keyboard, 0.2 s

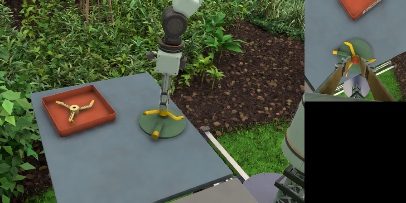R 102 722 987, 0 100 0, 19 0 98, 39. Base. Camera 833, 4 59 81, 100 -7 0

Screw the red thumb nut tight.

-
